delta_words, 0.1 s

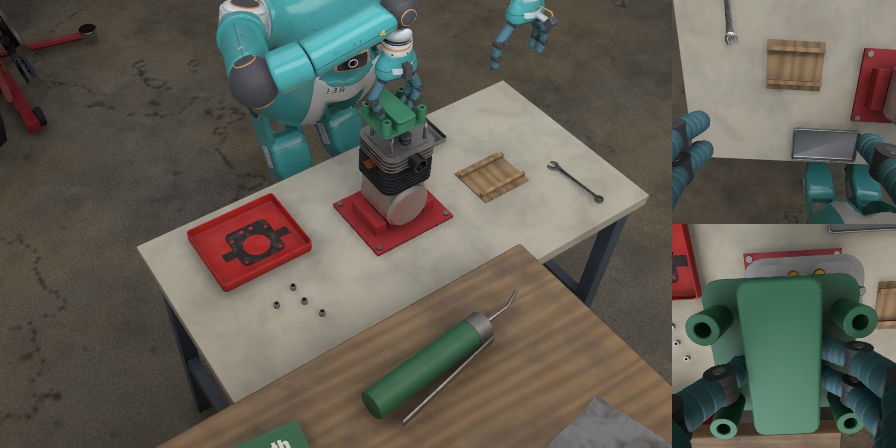R 112 1037 1233, 1 100 -1, 84 0 54, 43, tips 0 -30 145, 12 30 146, -12 30 147. L 390 1024 1401, 0 100 -1, -84 0 -55, 103, tips 0 61 145, 12 -60 147, -12 -59 147. Base. Camera 1374, 0 75 66, 100 1 0

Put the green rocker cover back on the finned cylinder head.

R right 13 down 5 away 20 tipaway 0 close 15t500517495i500487497m500486497 L right 0 tipaway 0t500500500i500500500m500500500 B500500500
